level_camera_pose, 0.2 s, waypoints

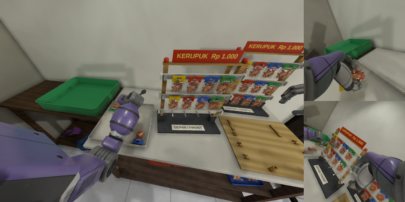R 462 228 245, -20 91 37, -44 -42 79, 30, tips 15 24 124, 21 69 125, 3 69 125, -12 70 121. L -173 474 529, -4 92 39, 86 23 -46, 47, tips 15 -16 124, 24 -77 125, 7 -78 126, -10 -41 61. Base. Head 29 40. Camera 1271, 0 64 77, 100 0 0
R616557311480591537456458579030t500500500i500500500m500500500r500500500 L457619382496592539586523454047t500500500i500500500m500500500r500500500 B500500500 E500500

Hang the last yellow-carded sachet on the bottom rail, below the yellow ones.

Rt500499500i500501500r499500501 L463617375486589543568540439032t499496499i500501500m500503500r500499500
